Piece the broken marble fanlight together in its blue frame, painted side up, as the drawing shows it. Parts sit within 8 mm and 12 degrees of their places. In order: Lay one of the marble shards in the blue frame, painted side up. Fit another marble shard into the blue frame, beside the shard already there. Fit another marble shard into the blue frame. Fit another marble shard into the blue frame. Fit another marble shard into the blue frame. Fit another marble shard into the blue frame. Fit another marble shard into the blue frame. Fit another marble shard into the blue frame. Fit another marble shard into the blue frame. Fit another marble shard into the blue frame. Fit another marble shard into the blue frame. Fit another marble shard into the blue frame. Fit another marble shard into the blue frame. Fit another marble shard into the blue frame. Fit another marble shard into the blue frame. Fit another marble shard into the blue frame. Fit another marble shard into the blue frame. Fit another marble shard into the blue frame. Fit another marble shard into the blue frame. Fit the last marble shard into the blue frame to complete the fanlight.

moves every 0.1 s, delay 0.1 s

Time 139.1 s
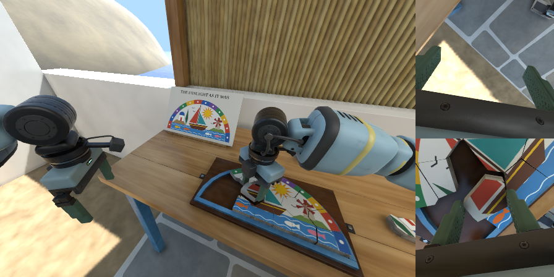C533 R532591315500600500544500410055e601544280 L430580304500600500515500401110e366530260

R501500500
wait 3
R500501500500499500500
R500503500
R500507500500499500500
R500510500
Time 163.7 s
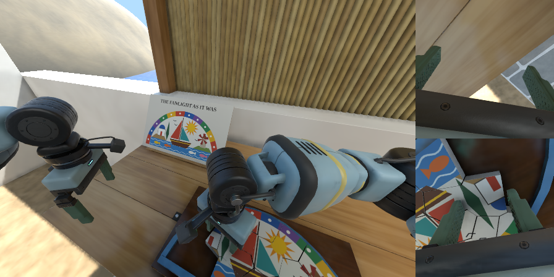C533 R507597286500600500425500566058e585548287 L430581304500600500515500401110e366531260

R500492500
R503486501500502500500
R519486510500511500500
R538490519500521500528
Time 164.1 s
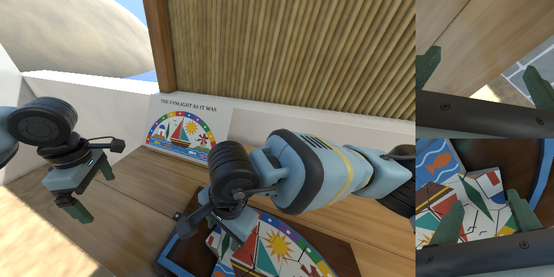C533 R508594286500600500425500567058e585546287 L430581304500600500515500401110e366531260

R550494525500531500500e546495481
R555498527500539500500e546496477
R555500528500545499500e542500476
R554500528500549499500e536500476
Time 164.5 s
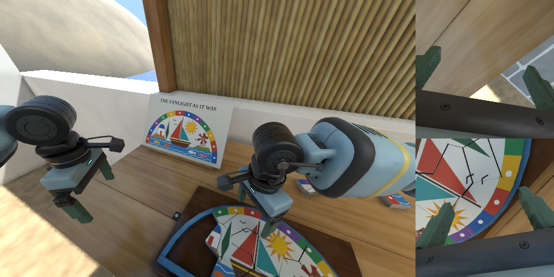C533 R530591298499600500470500595086e603544279 L430580304500600500515500401110e366530260

R553501527500550499500e531501477
R552500527500550500500e526498478
R552500527500550500500
R553500527500550499500
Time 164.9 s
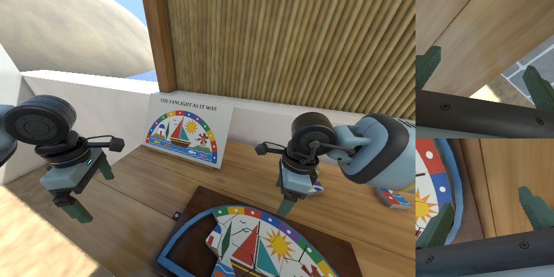C533 R553591310499600500544501590086e617544269 L430580304500600501515501401110e366531260

R554501527500549499500
R554501528500546499500
R551503527500541499500
R546507524501534499500
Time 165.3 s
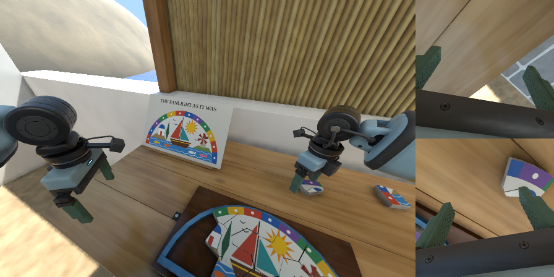C533 R577591322499600499592501538086e624545262 L430581304500600500515500401110e366530260

R532513517501524499500
R518516509500515499500
R507511504
R501503501501501500500
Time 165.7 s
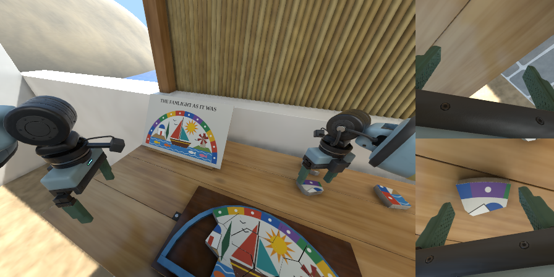C533 R588596328500600499600500507086e625547260 L430581304500600500515500401110e366530260

hold
hold
R499505501
R499510501500499500500e500500500
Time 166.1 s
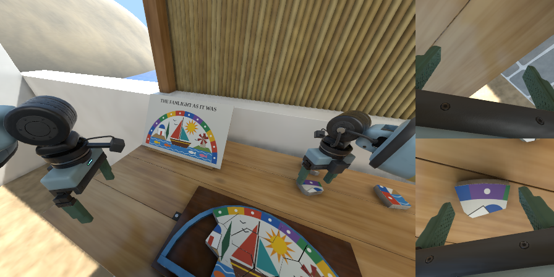C533 R589597329500600500600500506086e625547260 L430581304500600500515500401110e366530260

R499510500
R500506500
R500504500
hold
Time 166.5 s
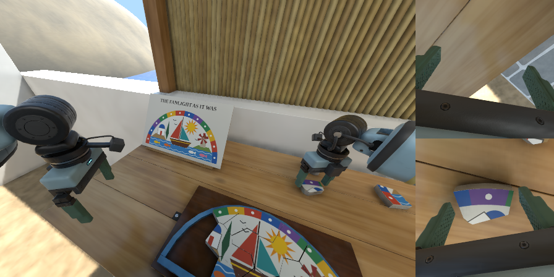C533 R588600329500600500600500507086e625547260 L430580304500600500515500401110e366530260

hold
R500500500500499500462
hold
hold
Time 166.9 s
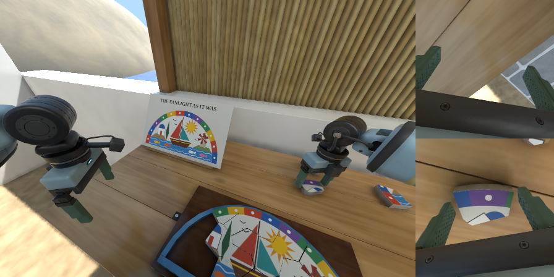C533 R588601329500600500600500508077e625548260 L430580304500600500515500401110e366530260

hold
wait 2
R500486500
R497474499
R484469495500498500500
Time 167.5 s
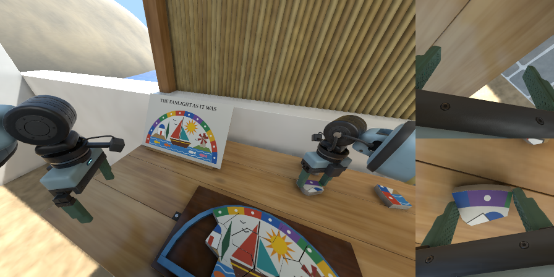C533 R589600329500600500600500508072e625547260 L430580304500600500515500401110e366530260

R469473489500495500500
R457482485500492500500
R449492482500490500500
R446498481499489500500e485495515
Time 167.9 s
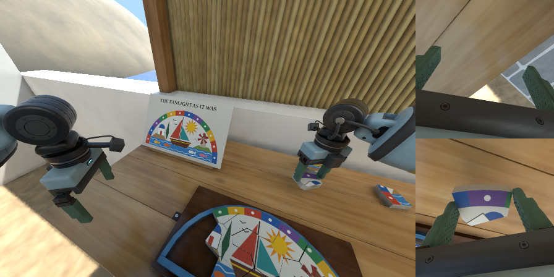C533 R577588325500600500599500515072e623543263 L430580304500600500515500401110e366530260

R445500481499489500500
R445500481500488501500
R446500480500487501500
R446499481500487500500
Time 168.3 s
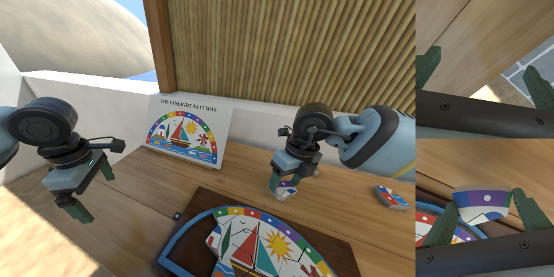C533 R553588316500600500595500532072e615543270 L430581304500600500515500401110e366531260

R446499481500487500500
R446499481500488501500e466497521
R446499481500488501500e463495520
R446499481500488500500e460497519
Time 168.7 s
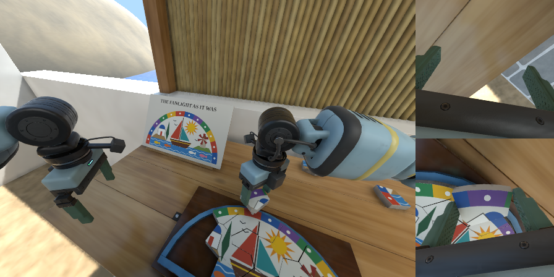C533 R530588307500600500587500549072e602542280 L430581304500600500515500401110e366530260

R447500481500489500500e457497517
R450502482499491500500
R456503484500492500500
R467505488500494501500
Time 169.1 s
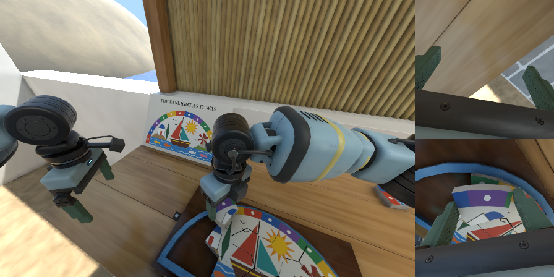C533 R507588299501600500578500563072e583540287 L430581304500600500515500401110e366530260

R479507493500497501500
R490505497
R497502499
hold
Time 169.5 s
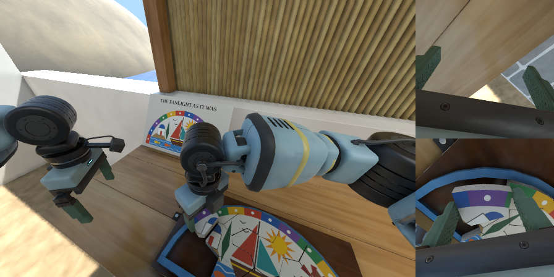C533 R496590295500600500574500567072e574542289 L430581304500600500515500401110e366530260

hold
R502501500500499500500
R502503500
R502502500500499500500
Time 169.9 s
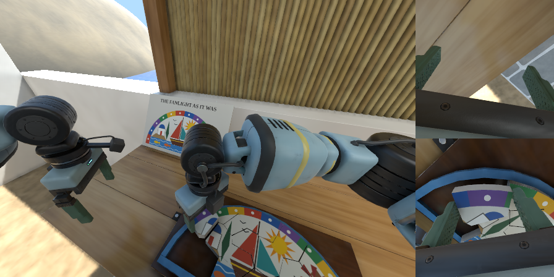C533 R497591295500600500573500568072e574542289 L430581304500600500515500401110e366530260

hold
hold
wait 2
R499500501
R499501501
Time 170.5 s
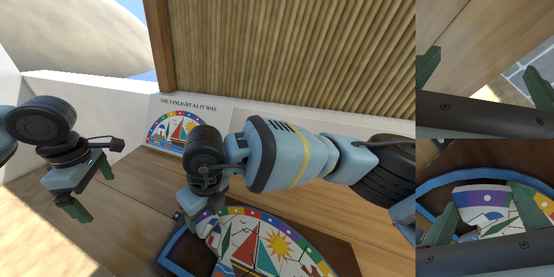C533 R497592295500600500573500568072e574542289 L430581304500600500515500401110e366530260

R499503500
R500504499
R500504499
R500504500
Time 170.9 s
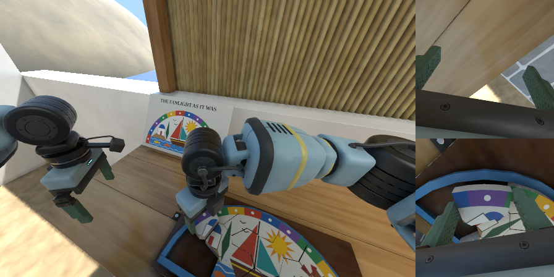C533 R497593295500600500573500568072e574543289 L430581304500600500515500401110e366530260

R500504500
R500504500
R500504500
R500504500
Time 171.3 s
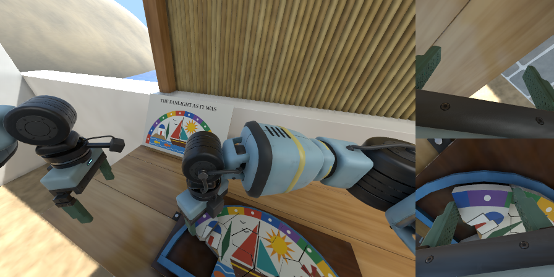C533 R497595295500600500573500568072e574544289 L430581304500600500515500401110e366530260

R500504500
R500503500
hold
hold
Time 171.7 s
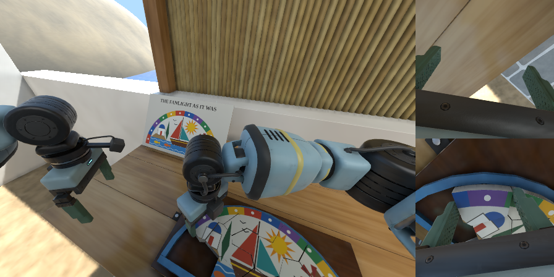C533 R497597295500600500573500568072e574545289 L430581304500600500515500401110e366530260

hold
R501500500500500500510
R500500501500500500507
R500500500
hold
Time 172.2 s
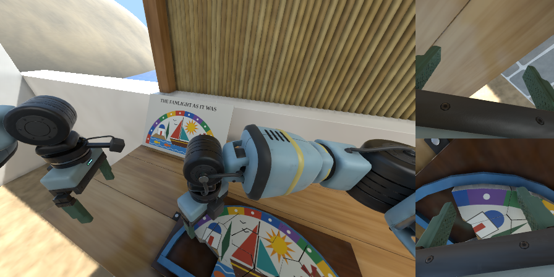C533 R497597296500600500573500568079e574545289 L430581304500600500515500401110e366530260

hold
hold
R500492500
R503485501
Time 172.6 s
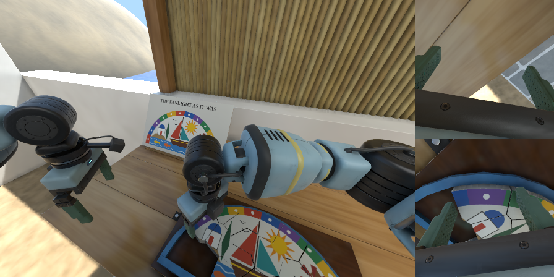C533 R497597295500600500573500568079e574545289 L430581304500600500515500401110e366530260

R520485503500503500500
R540490505500505500485
R553495507500507500500
R557498508500509500500e552497481
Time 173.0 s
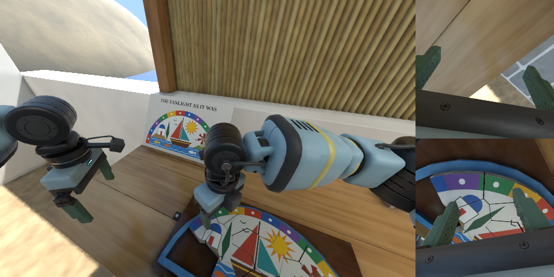C533 R508591297500600500576500565065e583543288 L430581304500600500515500401110e366530260

R558500508499510499500
R558500508499510499500
R558501508500511500500
R558500508500512500500
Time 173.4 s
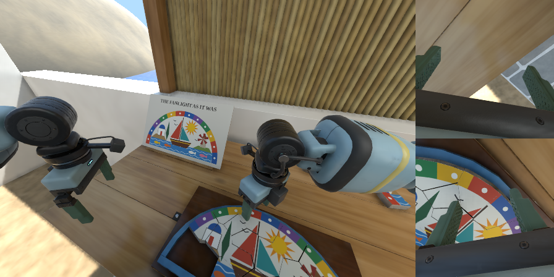C533 R534591301500600500585500552064e605543278 L430581304500600500515500401110e366531260

R558500507500512499500
R558500508500513499500
R558500508500513499500
R558500508500513500500e527499467
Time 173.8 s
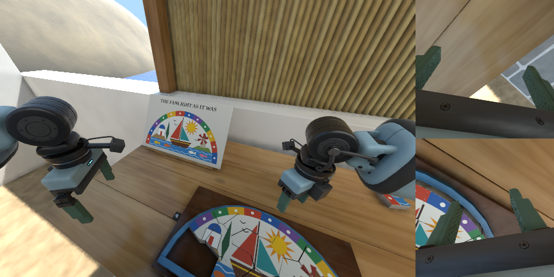C533 R559591305500600500594500535064e622545264 L430581304500600500515500401110e366531260

R558500508500513500500e524497467
R558499508500513499500
R558499508500513499500
R558501507500513500500
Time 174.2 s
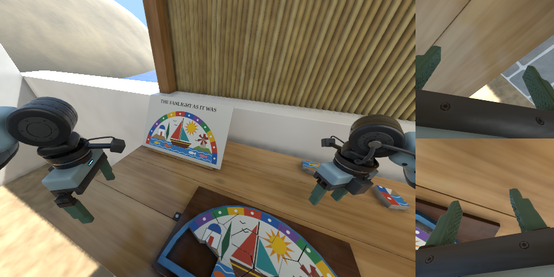C533 R585591308500600500599500516064e633545250 L430581304500600500515500401110e366531260

R558500508500513500500
R558500508500512499500
R558500508500512499500
R558500508500512499500
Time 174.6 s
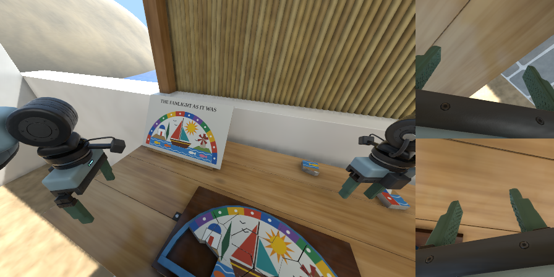C533 R610591312500600500600500497064e637546241 L430581304500600500515500401110e366531260

R558500508500511499500
R557501508500510499500
R553504507500508499500e499498503
R547507507501507499500e498499506
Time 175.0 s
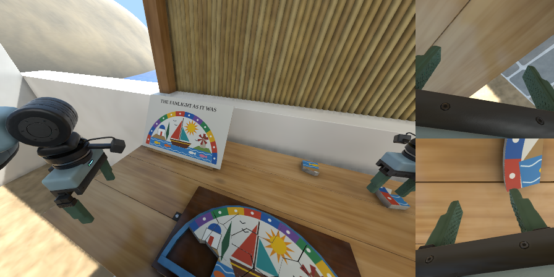C533 R632591315500600499598500482064e638546239 L430581304500600500515500401110e366531260

R532511505501505499500e498502505
R518515503500503499500e498503504
R507511502
hold
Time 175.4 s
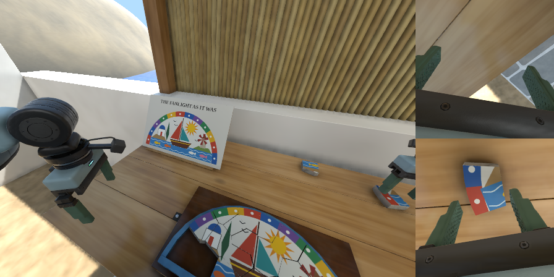C533 R648597317500600499596500474064e637547241 L430582304500600500515500401110e366531260

R499500501501500500500
hold
R500501500
R500508500
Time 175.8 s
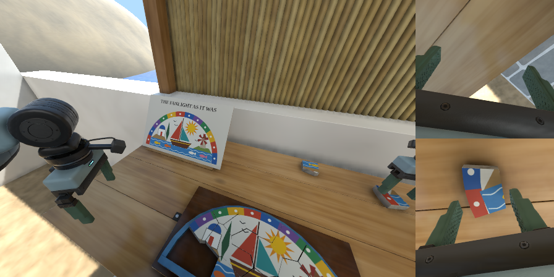C533 R648597318500600500596500474064e637547241 L430582304500600500515500401110e366531261

R499514501500499500500
R499514501
R500509501
R500505500
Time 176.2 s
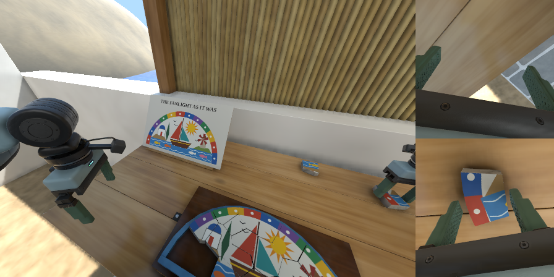C533 R647603318500600500597500475064e637549241 L430582304500600500515500401110e366531260

hold
R500500500
R500500500500500500462
hold
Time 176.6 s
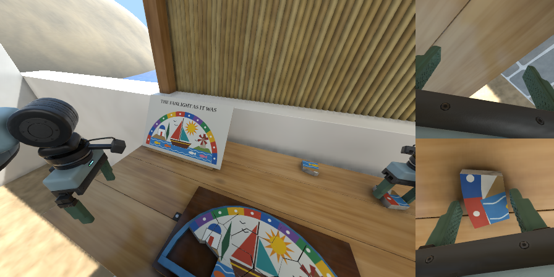C533 R647603318500600500597500475064e637549241 L430582304500600500515500401110e366531260

hold
hold
hold
hold
R500487500
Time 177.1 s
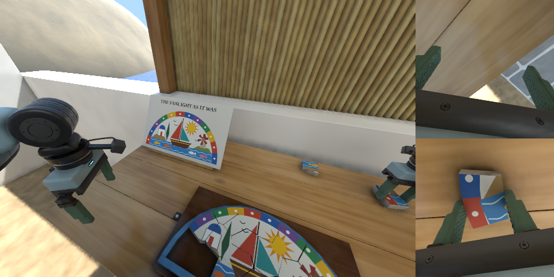C533 R647603318500600500597500475051e637549241 L430582304500600500515500401110e366531260

R497474500
R484468497500501500500
R468471493
R454482490500502500500
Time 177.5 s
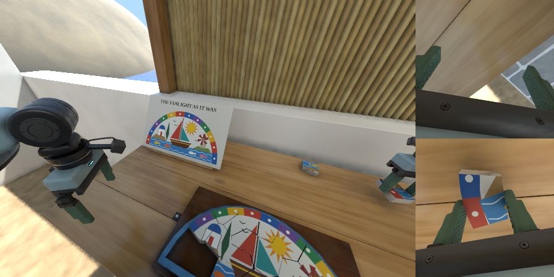C533 R644595317500600500597500474051e637547240 L430582304500600500515500401110e366531260

R445492488
R441498487499503501500
R441500488499503501500e500498500
R441500488500503501500e498497505
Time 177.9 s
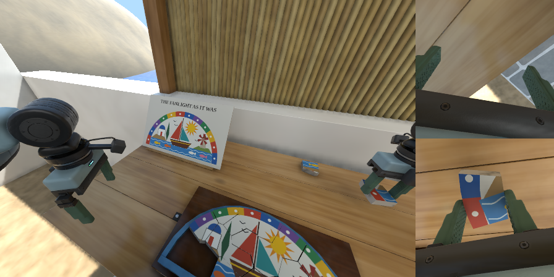C533 R622590312501600500596499471051e639546237 L430582304500600500515500401110e366531260

R440499488500503501500e496498510
R440500488500503501500
R441500488500503500500
R441500488500504500500
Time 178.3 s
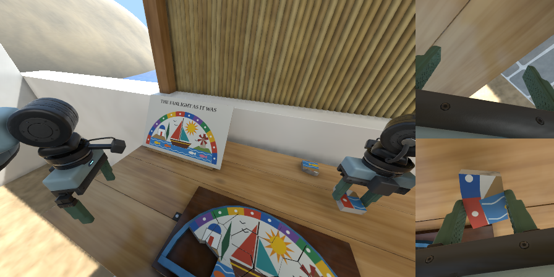C533 R594590306500600501594500466051e637546241 L430582304500600500515500401110e366531260

R441500488499504501500
R441500488499503501500e481497531
R441500487500503501500e478494532
R441499487500504501500
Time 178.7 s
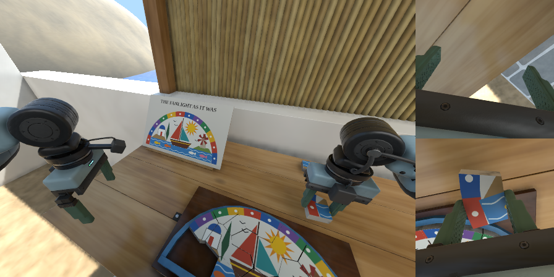C533 R571590301500600500592499462051e631545253 L430582304500600500515500401110e366531260

R442499488500504500500
R442499488500503500500
R442500488500503501500
R441500488500503501500
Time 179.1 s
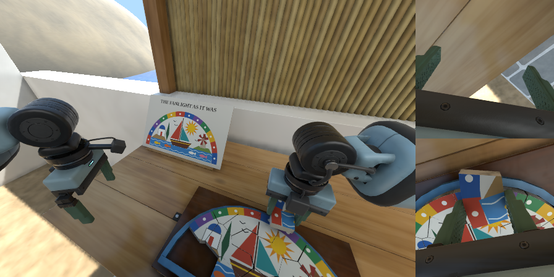C533 R543590295501600500590500456051e618544268 L430582304500600500515500401110e366531260

R442499488500503500500e452495532
R442499488500503500500e451492528
R442499487500503501500
R442499487500503501500
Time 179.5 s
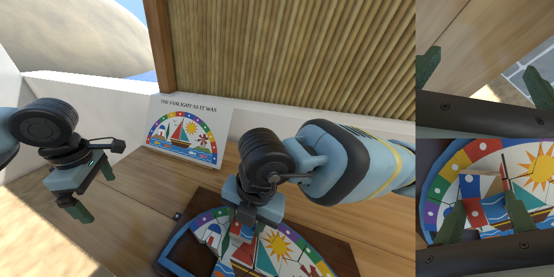C533 R517590289500600500588500452051e597542282 L430582304500600500515500401110e366531260

R442500488500503500500
R445501489500502500500
R451502490
R464505492501501501500
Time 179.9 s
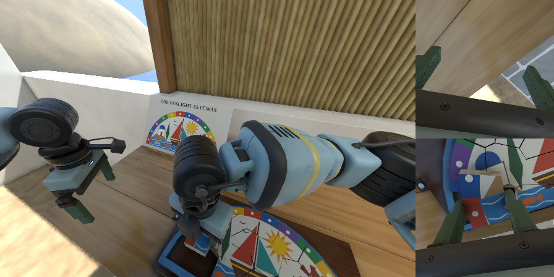C533 R493591284501600500586499449051e573541290 L430582304500600500515500401110e366531260

R478508495
R490506498
hold
hold
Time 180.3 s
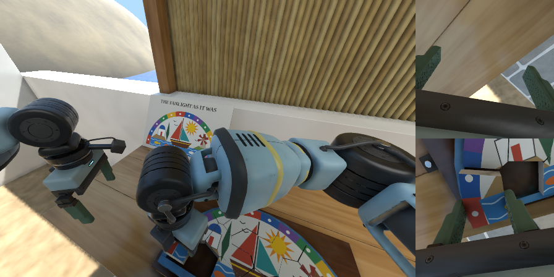C533 R484593282500600500585500448051e561543291 L430582304500600500515500401110e366531260

hold
R500500500
R501503500
R501505499
R500505499
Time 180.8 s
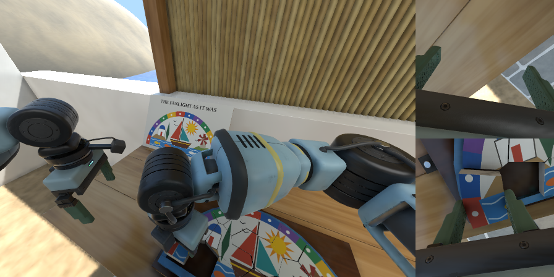C533 R484594282500600500585500448051e562543291 L430582304500600500515500401110e366531260

R500505500
R500505500
R500505500
R500505500
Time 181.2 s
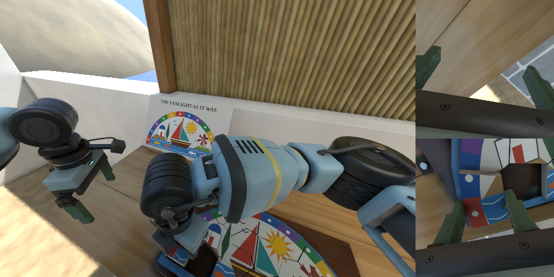C533 R484597282500600500585500448051e562544291 L430582304500600500515500401110e366531260

R500505500
R500504500
R500504500
R500505500
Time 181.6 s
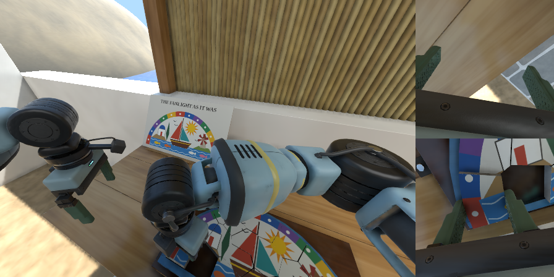C533 R484599282500600500585500448051e562546291 L430582304500600500515500401110e366531260

R500504500
hold
R500500500
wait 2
R500500500500500500510
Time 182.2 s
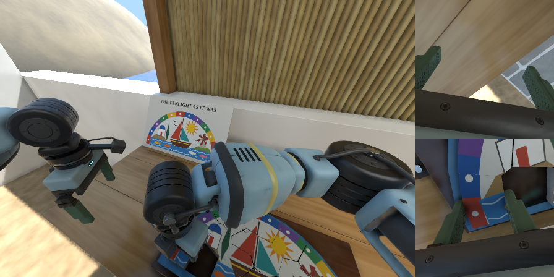C533 R484600282500600500585500448051e562547291 L430582304500600500515500401110e366531260

R500500500500500500507
hold
hold
hold
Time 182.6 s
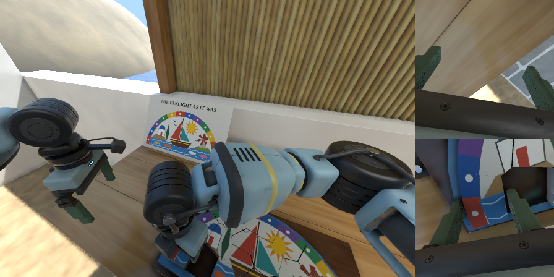C533 R484600282500600500585500448058e562547291 L430582304500600500515500401110e366531260

hold
R500488500
R503477502
R517479511
R534487520500499500510
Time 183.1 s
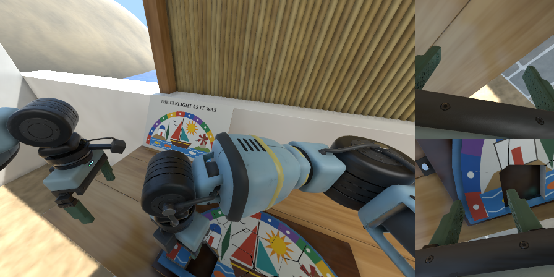C533 R485596282500600500585500448058e562544291 L430582304500600500515500401110e366531260

R545494526
R549498528
R550500529499499499500e546499489
R550500529
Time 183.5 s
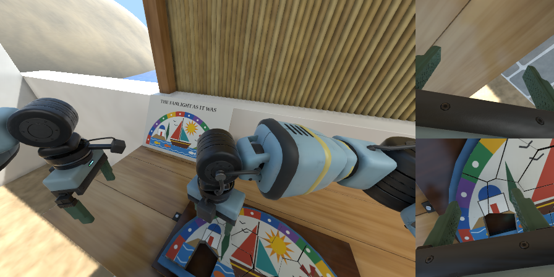C533 R505592294500600500586501449068e580543288 L430582304500600500515500401110e366531260

R551500529500499500500
R551501529
R550500530500499500500
R550500530500499499500
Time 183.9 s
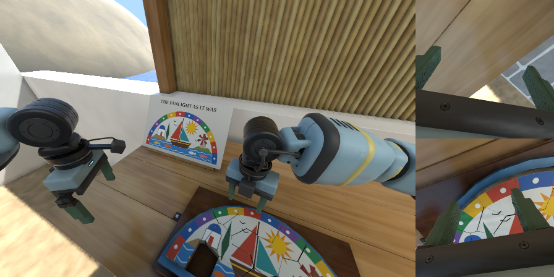C533 R527592307499600500587500450068e598544282 L430582304500600500515500401110e366531260

R550500529500499499500
R550500529500498499500
R550500529
R550500529501499500500e516499488
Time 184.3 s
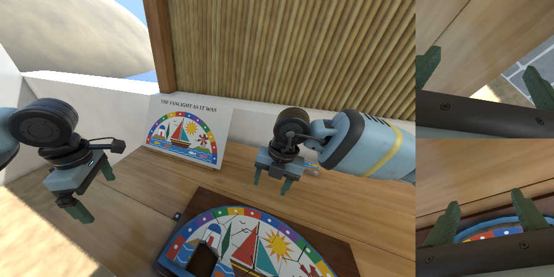C533 R549592320500600499588500453068e610545275 L430582304500600500515500401110e366531260

R550500529501499500500e512497491
R550500529e509498492
R550500529500499500500
R550500530
